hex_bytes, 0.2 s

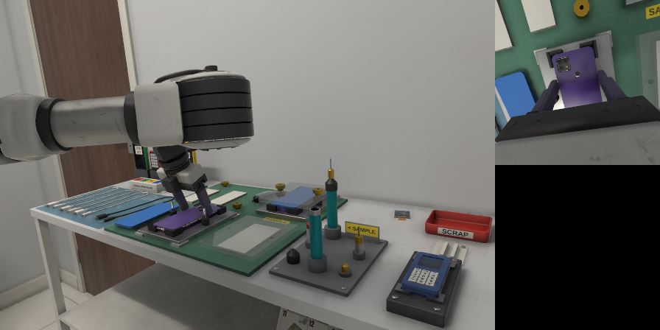R -150 276 826, 20 94 27, 80 0 -61, 74. Base. Camera 1169, -2 21 98, 100 8 0

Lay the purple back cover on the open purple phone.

7F98008168008008005D3800800800
